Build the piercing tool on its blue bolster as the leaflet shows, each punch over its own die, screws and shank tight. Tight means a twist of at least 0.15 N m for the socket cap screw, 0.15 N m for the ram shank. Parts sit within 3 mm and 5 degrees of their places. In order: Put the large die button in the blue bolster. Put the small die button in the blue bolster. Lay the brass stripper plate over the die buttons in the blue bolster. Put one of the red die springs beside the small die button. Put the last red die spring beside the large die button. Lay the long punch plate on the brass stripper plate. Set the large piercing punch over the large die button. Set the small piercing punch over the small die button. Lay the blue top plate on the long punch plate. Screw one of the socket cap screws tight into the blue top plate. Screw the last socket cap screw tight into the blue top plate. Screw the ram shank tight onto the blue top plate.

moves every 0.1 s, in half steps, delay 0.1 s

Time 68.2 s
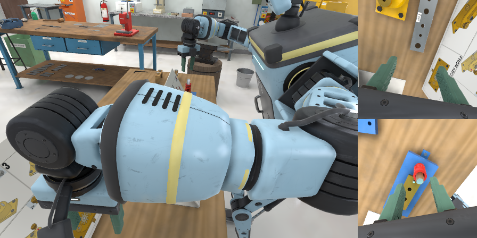C534 R515594512500600500584500554042e572550565 L467591297500600500400500507067e544538295

L494600487
L497572497
L498536501
L499510503
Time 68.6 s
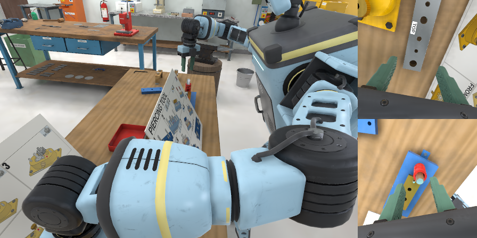C534 R515594512500600500584500554042e572550565 L465613294500600500400500507067e542546296

hold
hold
R500500500 L500514485
L499530469
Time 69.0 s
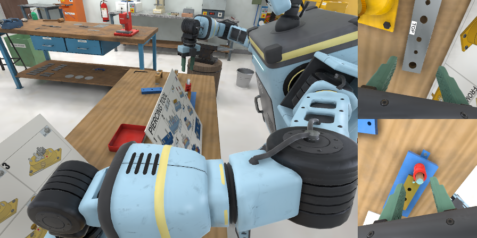C534 R515594512500600500584500554042e572550565 L465614294500600500400500507067e541546296

L500548454
L500556448
L500558458
L499552475
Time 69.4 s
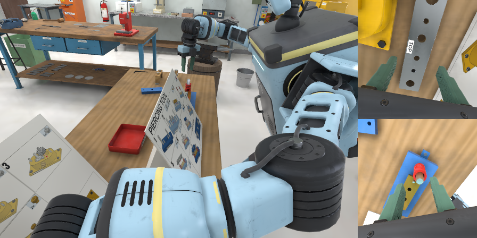C534 R515594512500600500584500554042e572550565 L465625284500600500400500507067e538552298

L501540489
L499528498
L500516500
hold
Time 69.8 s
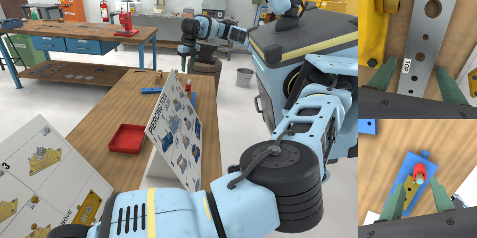C534 R515594512500600500584500554042e572550565 L465633282500600500400500507067e537555299

hold
hold
L500500500500500500460
L500500500500500500460
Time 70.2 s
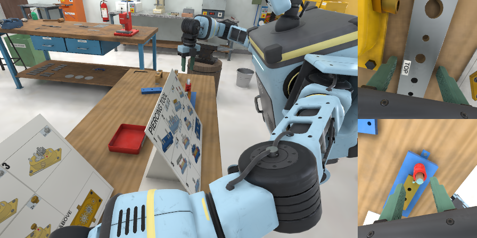C534 R515594512500600500584500554042e572550565 L465633282500600500400500507066e537555299

L500500500500500500460
L500500500500500500460
L500500500500500500490
L500500500500500500490
L500500500500500500490
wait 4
L500472500e503482497
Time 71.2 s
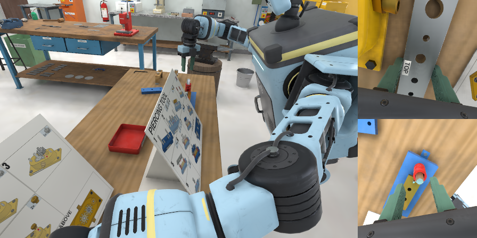C534 R515594512500600500584500554042e572550565 L465633282500600500400500507048e537555299

L500440500e508470491
L496400501e515456489
L501372502
L499358503
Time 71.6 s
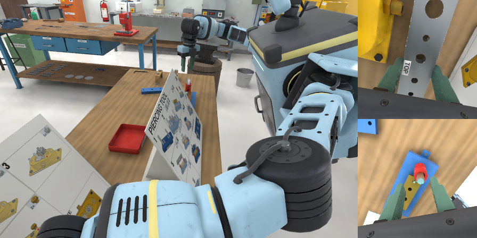C534 R515594512500600500584500554042e572550565 L465623281500600500400500507048e539550298

L499360503
L499366503
L499364503
L499362503
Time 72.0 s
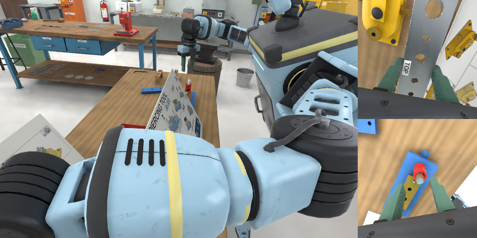C534 R515594512500600500584500554042e572550565 L465594281500600500400500507048e541540297

L501366510e487446527
L508376533e502448518
L519394561500502500500e518456503
L529432585e531478486
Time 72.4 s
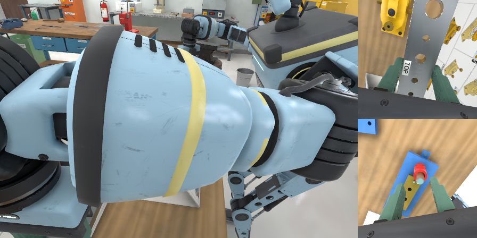C534 R515594512500600500584500554042e572550565 L467565286500600500400500507048e541528301

L536468602e537492478
L541490611e531500480
L539488620502502499500e523498487
L542492623e511496495
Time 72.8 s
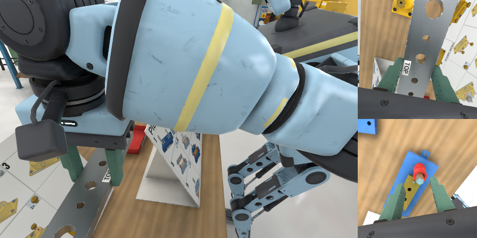C534 R515594512500600500584500554042e572550565 L473559305500600500400500507048e547527297

L543494627e504492501
L543494625502502499500e496488508
L543492625e488482514
L542492623e480476523
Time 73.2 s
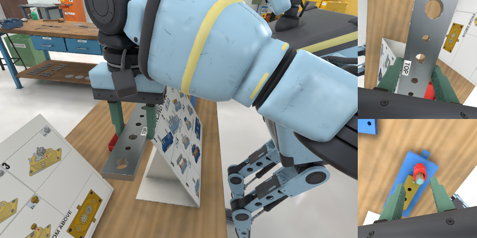C534 R515594512500600500584500554042e572550565 L482559331500600500400500508048e548526296

L542492623499502498500e474470531
L543494625e470466539
L541492626e467464544
L543492625e464462553
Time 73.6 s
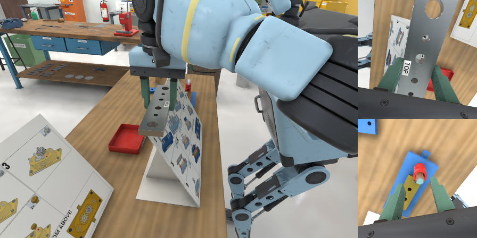C534 R515594512500600500584500554042e572550565 L491559357500600499400500509048e543520303

L542494623502502499500e464460559
L542494623e454474567
L542492623500502500500
L543496625
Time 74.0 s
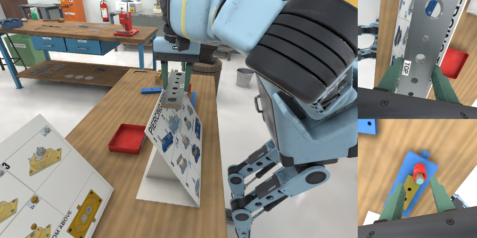C534 R515594512500600500584500554042e572550565 L501559384500600500400500510048e534513315

L541494626
L541494626e471466601
L542494623502502499500e478468605
L542494623e484472610
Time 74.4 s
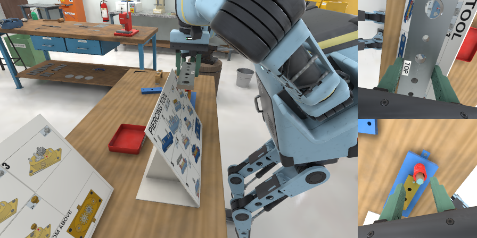C534 R515594512500600500584500554042e572550565 L511559413500600499401500511048e525505341

L541494626e490476616
L540508622e493488613
L537526614501502502500e494500611
L529560585e489516587
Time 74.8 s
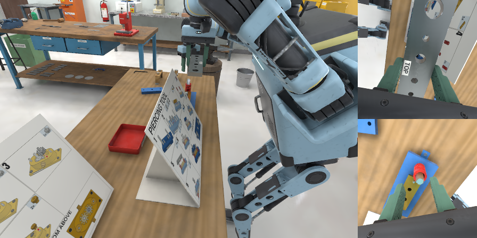C534 R515594512500600500584500554042e572550565 L519560437500600500401500511048e524502360

L517592549e481532554
L508596519e480536529
L502572506e484530515
L501538502e492516507
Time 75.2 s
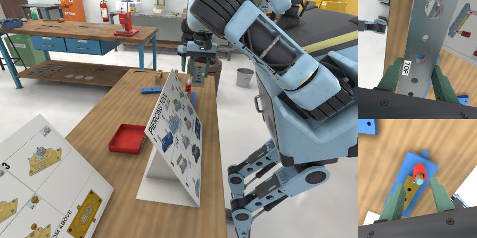C534 R515594512500600500584500554042e572550565 L523580449500600500401500512048e519509374

L503512501e497506503
Le499500498
hold
hold
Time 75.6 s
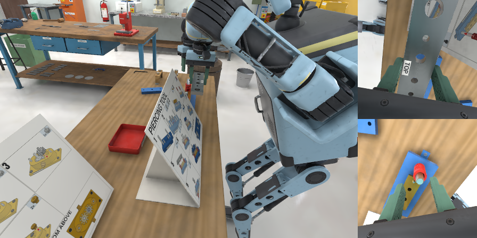C534 R515594512500600500584500554042e572550565 L523584449500600500401500512048e519510375

B500498500
B500493500
B499486500
B499480500
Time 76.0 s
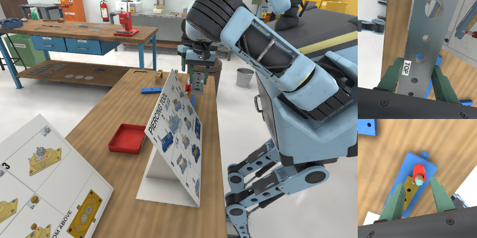C534 R515594513500600500584500554042e572550566 L523584451500600500401500512048e519511376

B499475500
B499471500
B498467500
B498466501
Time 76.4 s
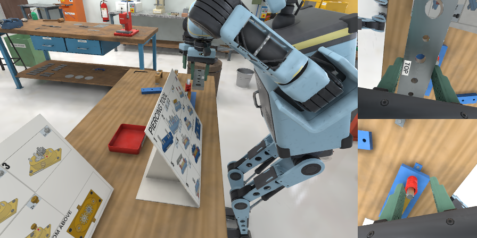C534 R517594525500600500584500554042e574550576 L525584462500600500401500512048e521511386

B498466501
B499467500
B499469500
B499473500
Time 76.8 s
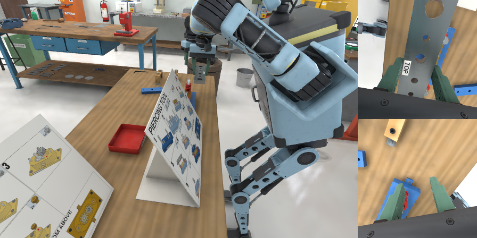C534 R520594541500600500584500554042e577550594 L528584479500600500401500512048e524510404

B499477500
B499482500
B499488500
hold
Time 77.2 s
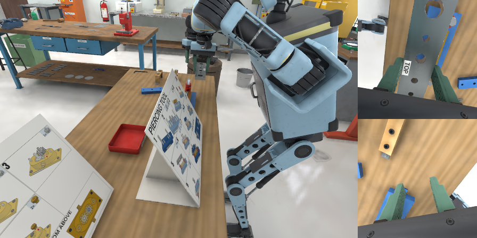C534 R521594549500600500584500554042e578550601 L530584487500600500401500512048e525510411

hold
hold
hold
hold
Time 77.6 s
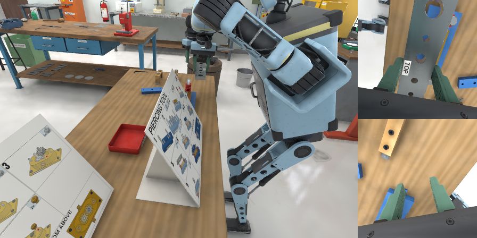C534 R521594549500600500584500554042e578550602 L530584487500600500401500512048e525511412

L501510502
L502528499
L502548499
L501556502
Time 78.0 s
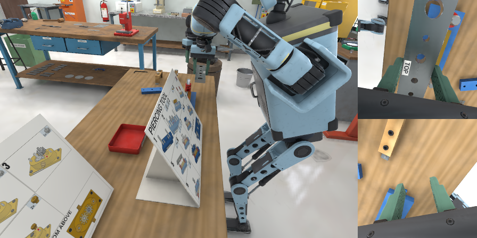C534 R521594549500600500584500554042e578550602 L530589487500600500401500512048e525512413

L503550503
L502534501
L502514499
L502500499
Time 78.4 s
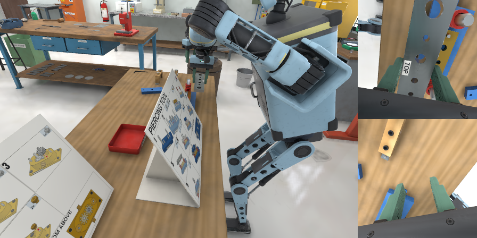C534 R521594550500600500584500554042e578550602 L530600487500600500401500512048e522518416

hold
hold
L472494504
L446494508
L431494509502500499500e492516496
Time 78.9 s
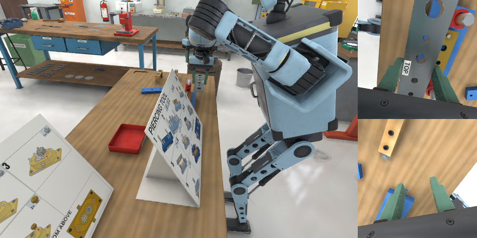C534 R521594549500600500584500554042e578550602 L528600488500600500401500512048e522519416

L435498507e493516498
L459504504e495514504
L486512502e497510503
L498512501e499504504
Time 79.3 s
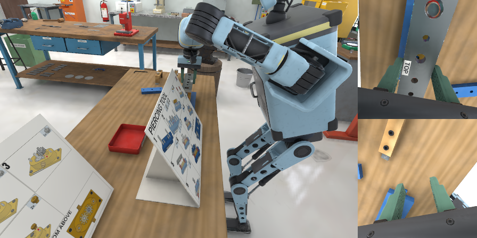C534 R521594549500600500584500554042e578550602 L515602489500600500401500512048e520523416

L500510500
L502516499
L502526499
L501534502
